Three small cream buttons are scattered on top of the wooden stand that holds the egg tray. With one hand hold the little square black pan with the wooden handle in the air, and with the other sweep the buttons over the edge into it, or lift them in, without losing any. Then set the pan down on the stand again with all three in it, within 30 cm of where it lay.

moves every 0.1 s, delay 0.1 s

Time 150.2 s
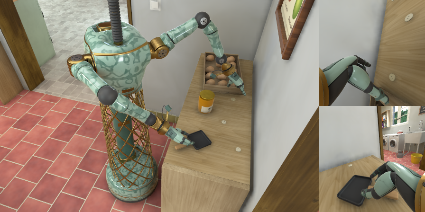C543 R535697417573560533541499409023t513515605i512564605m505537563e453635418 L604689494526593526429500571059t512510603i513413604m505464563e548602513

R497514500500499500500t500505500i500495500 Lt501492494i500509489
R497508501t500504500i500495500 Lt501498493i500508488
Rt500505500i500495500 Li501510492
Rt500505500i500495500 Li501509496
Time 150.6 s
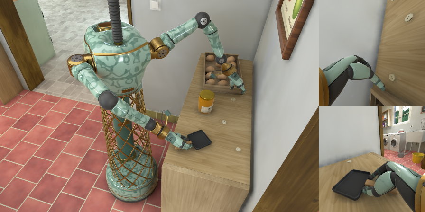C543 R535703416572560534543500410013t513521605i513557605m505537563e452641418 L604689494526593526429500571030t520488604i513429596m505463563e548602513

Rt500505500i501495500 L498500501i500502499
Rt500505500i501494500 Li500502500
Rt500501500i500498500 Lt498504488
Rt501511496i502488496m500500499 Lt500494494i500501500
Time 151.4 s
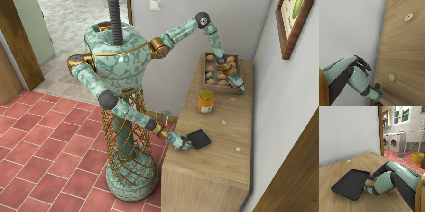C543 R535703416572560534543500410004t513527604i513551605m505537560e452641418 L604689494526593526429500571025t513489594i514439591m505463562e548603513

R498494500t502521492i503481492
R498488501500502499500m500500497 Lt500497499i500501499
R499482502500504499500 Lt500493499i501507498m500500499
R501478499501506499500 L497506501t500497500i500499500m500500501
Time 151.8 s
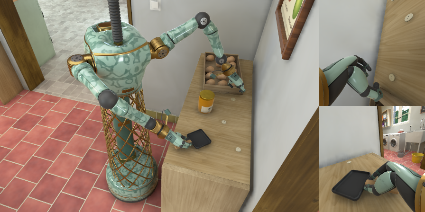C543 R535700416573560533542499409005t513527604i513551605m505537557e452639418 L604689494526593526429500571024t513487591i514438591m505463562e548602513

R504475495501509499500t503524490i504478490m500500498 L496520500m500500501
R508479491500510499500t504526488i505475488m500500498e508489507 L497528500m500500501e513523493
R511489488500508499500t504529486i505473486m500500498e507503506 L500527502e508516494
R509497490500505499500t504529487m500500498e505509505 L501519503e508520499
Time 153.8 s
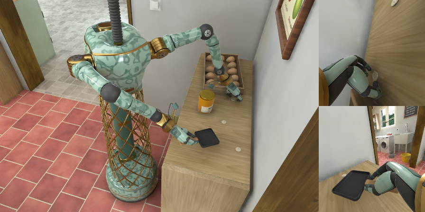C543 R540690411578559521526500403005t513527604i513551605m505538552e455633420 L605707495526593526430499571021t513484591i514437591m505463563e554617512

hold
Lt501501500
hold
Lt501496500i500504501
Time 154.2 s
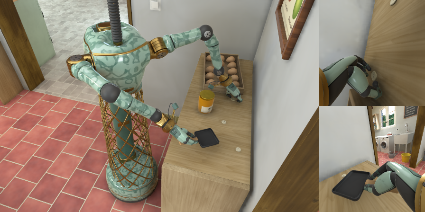C543 R540690411578559521526499403005t513527604i513551605m505538552e456633420 L605707495526593526430500571021t513484590i514437591m505463563e554617513

hold
Li500504501
Lt501497500i501505500
hold
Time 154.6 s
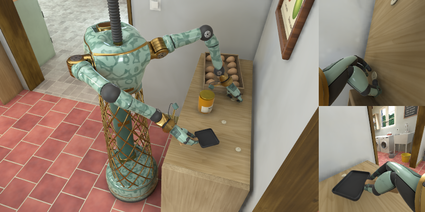C543 R540691411578559521526500403005t513527604i513551605m505538552e456634420 L605707495527593526430500571016t514480590i514439591m505463563e554618513

hold
Lt500503500i500504501
Li500504501
hold
Li500504501
Li500504501
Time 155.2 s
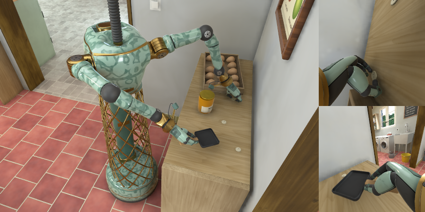C543 R540690411578559521526500403005t513527604i513551605m505538552e456633420 L605707495527593526430500571015t514481590i514444591m505463563e554617513

Rt505529487 Li500504501
Li500504501
Li501504501
Li501504501
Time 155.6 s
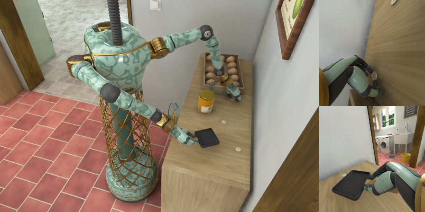C543 R540690411578559521526500403005t514527604i513551605m505538552e456633420 L605707495527593526430500571014t514482590i515447591m505463562e554617513

Li501504500
Li500504501
Li500504501
Lt500499500i499500500
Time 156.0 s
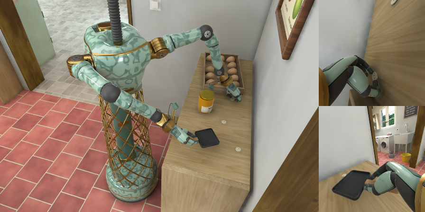C543 R540690411578559521526500403005t514527604i513551605m505538552e456633420 L605707495526593526429500571013t514482590i515451591m505463563e554617513

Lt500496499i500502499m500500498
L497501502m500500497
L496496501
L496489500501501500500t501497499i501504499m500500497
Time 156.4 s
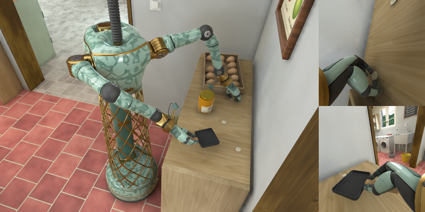C543 R540690411578559521526499403005t514527604i513551605m505538552e456633420 L605707495526593526429500571011t514480590i515450591m505463560e554617513

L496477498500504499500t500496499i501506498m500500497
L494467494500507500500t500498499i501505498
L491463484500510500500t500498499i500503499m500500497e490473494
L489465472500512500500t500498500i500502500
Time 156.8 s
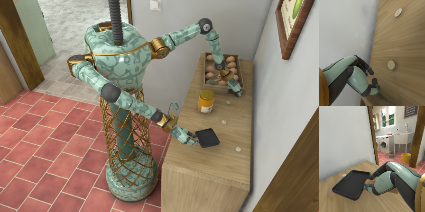C543 R540690411578559521526500403005t514527604i513551605m505538552e455633420 L604696493528593524435500576006t514477589i516454590m505463557e552609513

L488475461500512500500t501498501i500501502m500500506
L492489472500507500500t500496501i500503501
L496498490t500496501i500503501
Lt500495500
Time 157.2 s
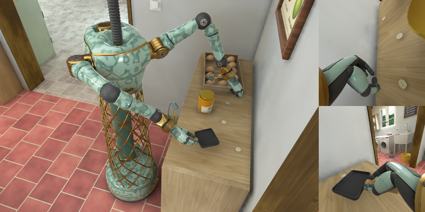C543 R540690410578559521526500403005t514527604i513551605m505538552e455633420 L600688480531593521446499584002t514475590i516456592m505464561e548601506

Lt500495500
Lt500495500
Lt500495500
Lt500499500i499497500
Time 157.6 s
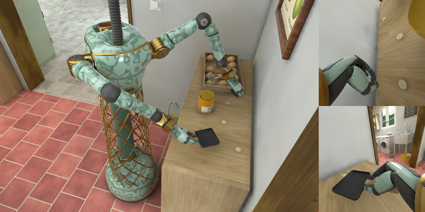C543 R540690411578559521526499403005t514527604i513551605m505538552e455633420 L600688480531593521445500584000t514469591i516457592m505464563e548601506

L498496500t500508500i498487500
L498490501t500514499i498481499
L494486505500503500500t499514500i498484500
L488485509500505500500t499510501e492492514
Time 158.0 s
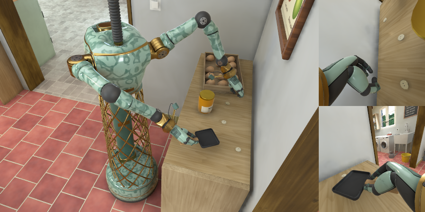C543 R540691411578559521526500403005t514527604i513551605m505538552e455633420 L600685480531593520446499584011t514477590i514443592m505463563e547599507

L483501513500508499500t499505500e498500511
L482524515500510499500t500502500i500499500e509514505
L488539511500510500500e518528499
L497544506500510500500e521536496
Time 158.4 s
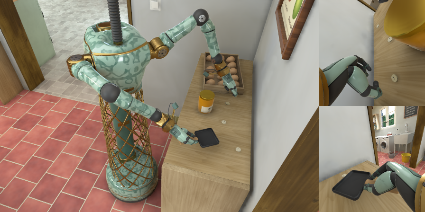C543 R540690411578559521526499403005t514527604i513551605m505538552e455633420 L594690485534593516457500590021t513484591i514438592m505463563e546599511

L500531503500507500500e515529497
L499512502
hold
L496498501
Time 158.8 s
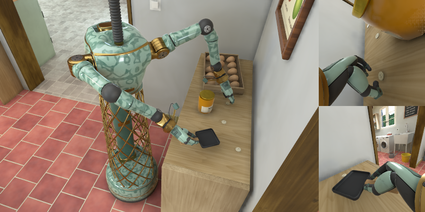C543 R540691411578559521526500403005t514527604i513551605m505538552e455633420 L595701486535593513465500594021t514484591i514438592m505463563e552609510

hold
L498500500
L499507500500501500500
L500515501500503500500e507517499
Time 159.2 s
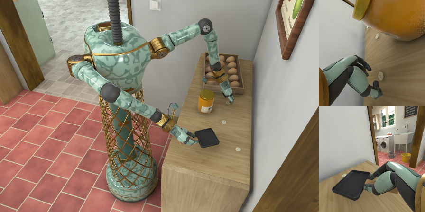C543 R540690411578559521526500403005t514527604i513551605m505538552e455633420 L594701486535593513465500594021t514484591i514438592m505463563e552609510

L500515501e507517497
R498499501 L499511501e505514498
L499506501e503510499
hold
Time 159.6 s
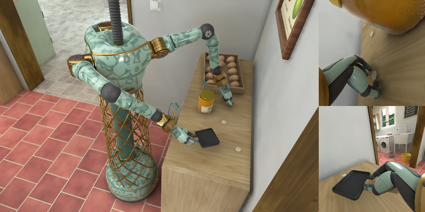C543 R540690411578559521526500403005t514527604i513551605m505538552e455633420 L595707486535593512467500594021t514484591i514438591m505463563e554614509

hold
hold
Lt500498500i500501500
Lt501495500i501505500
hold
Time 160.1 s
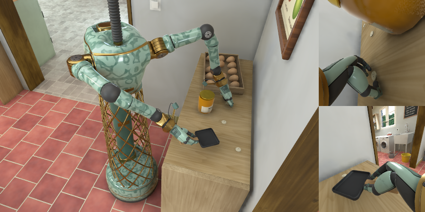C543 R540690411578559521526500403005t514527604i513551605m505538552e456633420 L595707486535593512467500594020t514483590i514438591m505463563e554615509

hold
Lt500498500i500505500
hold
Lt500498500i500504501
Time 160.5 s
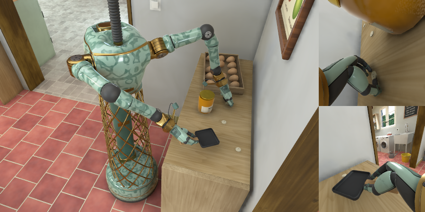C543 R540690411578559521526500403005t514527604i513551605m505538552e456633420 L595707486535593512467500594013t514479590i514443591m505463563e554615509

Lt500498500i500504501
Lt501497500i501504500
Lt501497500i501505500
Lt500500499i500501499
Lt500498498i500504498m500500498
Lt500496498m500500497
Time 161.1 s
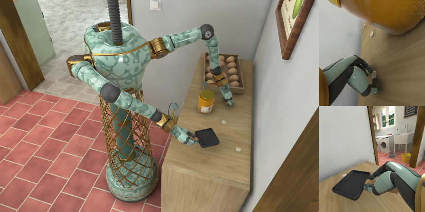C543 R540690411578559521526500403005t514527604i513551605m505538552e456633420 L595707486536593512467500594010t514477591i515446592m505463563e554615509

L497499501i501505499
L498497501m500500497
L498494500i501505499m500500497
L498491500t500498499i500503498
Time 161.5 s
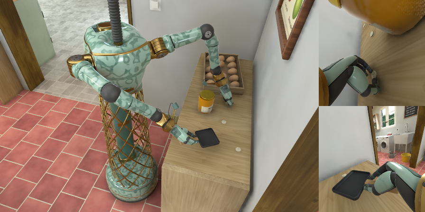C543 R540690411578559521526500403005t514527604i513551605m505538552e456633420 L595706487535593512467500594010t514477590i515446592m505463560e554614509

L497493501t500499500i500502499m500500497
L497496501
Lt500499499m500500499
Lt500498499i500503499m500500501
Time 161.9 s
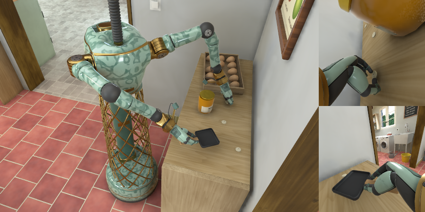C543 R540690411578559521526500403005t514527604i513551605m505538552e455633420 L595704487535593512467500594010t514477591i515446592m505463556e554612508

hold
hold
hold
Rt503528486 L497500499
hold
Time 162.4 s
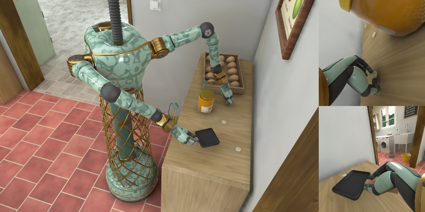C543 R540690411578559521526500403005t514527604i513551605m505538552e455633420 L595704487535593512467500594009t514477591i515446592m505463557e554612508

hold
L495482499500502500500
L493465496500504500500e489472486
L491460483500506500500e487470479
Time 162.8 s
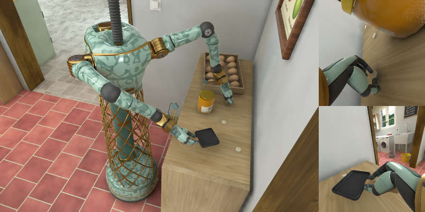C543 R540690411578559521526500403005t513527604i513551605m505538552e455633420 L595701486535593512468500595009t514477591i515446592m505463557e553609507

L490465468500506500500e486476473
L491477456500506500500t501497499i501504499m500500499e490487472
L492489449500507500500i501505498
L493495447499507500500t500497499i501504498
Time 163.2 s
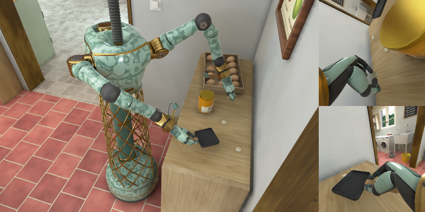C543 R540690411578559521526500403005t513527604i513551605m505538552e455633420 L592687473536593509476499597009t514477591i515446592m505463557e546598496

L491497448499506500500i501505498m500500499
L485497449499506500500t500496498m500499498
L478497450499506500500t500495498
L472498453499507500500m500499498
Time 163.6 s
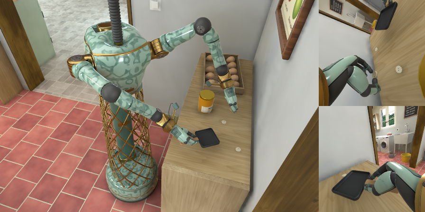C543 R540690411578559521526500403005t513527604i513551605m505538552e456633420 L588685450537593506486500599010t514477591i515446592m505463555e544598485

L467498455499507500500i501506497
L464498459500506500500m500500499
L461499462500506500500
L460501464499507500500t501496498i501505497
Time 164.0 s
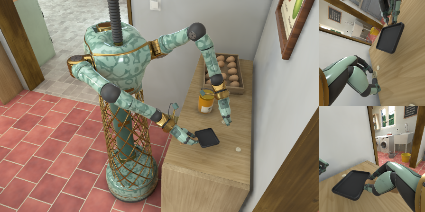C543 R540690411578559521526500403005t513527604i513551605m505538552e456633420 L576684429537593502495499600010t514477591i515446592m505462553e535597471

L463504468499506500500i501504498
L473509477499505500500i501505498
L483514486m500500501
L492514494t500497499i500504498
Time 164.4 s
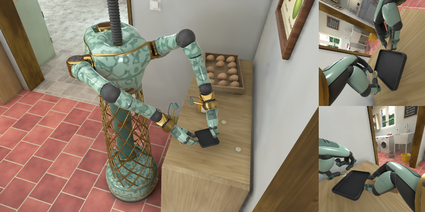C543 R540690411578559521526500403005t513527604i513551605m505538552e456633420 L561686415538593499504500600010t514477591i515446592m505462553e525599460

L497511500500501500500t500498499m500501502
Lm500501502
L498501502m500501502
Li501503499m500500502
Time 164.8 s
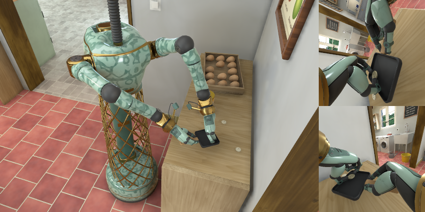C543 R540690411578559521526500403005t513527604i513551605m505538552e456633420 L560691413538593498505500600010t514477591i515446592m505463555e524603457

hold
hold
hold
hold
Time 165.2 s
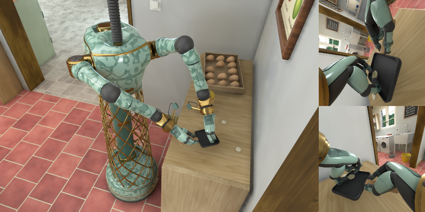C543 R540690411578559521526500403005t513527604i513551605m505538552e456633420 L559691413538593498505500600010t514477591i515446592m505463557e524603457

hold
hold
L498499502t500499499i500502499
Lt500500501i500501500
L498499501t500502500i500498500
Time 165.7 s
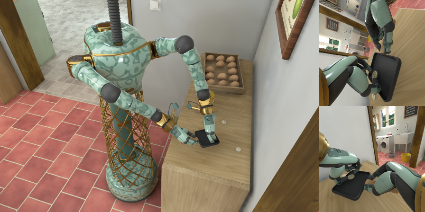C543 R540690411578559521526500403005t513527604i513551605m505538552e456633420 L560691414538593498505500600010t514477591i515446592m505463557e524603457

L498498501t500503500i500497500
L498494501500501500500t499507500i499491500m500500502
L499488503500502500500m500500503
L504484511500507500500t499504500m500500504
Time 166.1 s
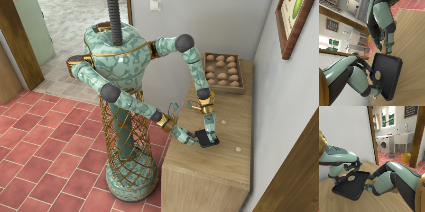C543 R540690411578559521526500403005t513527604i513551605m505538552e456633420 L560689414537593498506500600017t514481591i515441592m505463558e524602458

L509484520499513499500i499498499m500500503
L514490530499516499500m500500502e536495538
L518498537499518499500e537503540
L519502540499519498500m500500501
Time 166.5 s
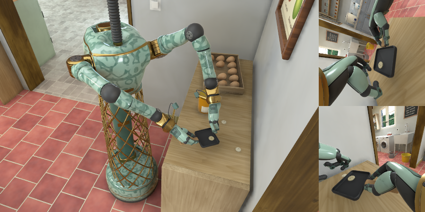C543 R540690411578559521526500403005t513527604i513551605m505538552e456633420 L565684423537592489525501597021t513484591i514438591m505463561e535597470

L519504540500519498500
L517504540500519499500
L517505539501519499500
L518510537501519498500
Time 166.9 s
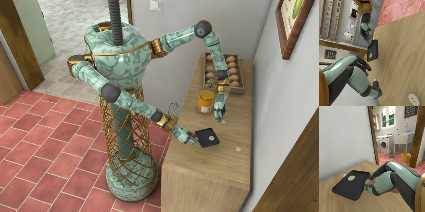C543 R540690411578559521526500403005t513527604i513551605m505538552e456633420 L574686440534591477552502585021t513484591i514438591m505463562e545600483

L517518533500519498500
L513529522500518499500
L509536509500517499500
L504533502500514499500
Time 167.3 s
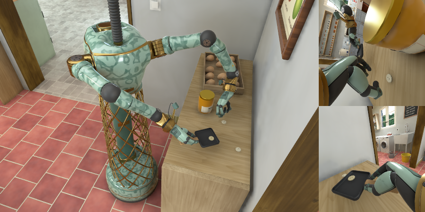C543 R540690411578559521526499403005t513527604i513551605m505538552e456633420 L581696451527591469574501567021t513484591i514438591m505463562e552612486

L501525499500510498500
L499517499500505499500
L497510500
L497504500
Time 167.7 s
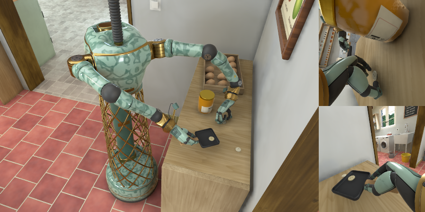C543 R540690411578559521526500403005t513527604i513551605m505538552e455633420 L583706451524591466582500557021t513484591i514438591m505463562e555626484

hold
hold
Lt501500500
Lt501496500i500504501
Lt501495500
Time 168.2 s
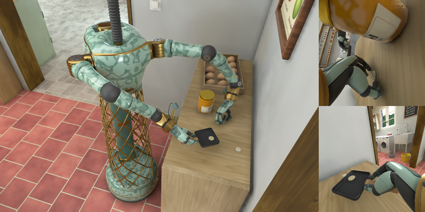C543 R540690411578559521526499403005t513527604i513551605m505538552e456633420 L582707451524591466582500558021t513484590i514437591m505463562e555628484

Li500505500
L499500501500500499500t501497500i501505500
L499501502i501505500
Li501505500
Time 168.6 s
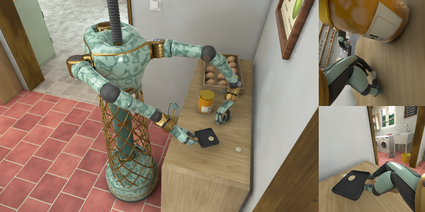C543 R540690411578559521526500403005t513527604i513551605m505538552e456633420 L582707450524591465582500557014t514479590i514442591m505463562e555628484

Lt501498500
Lt501497500i500504501
L498500501t501497500i500504501
Lt500501500i500500501
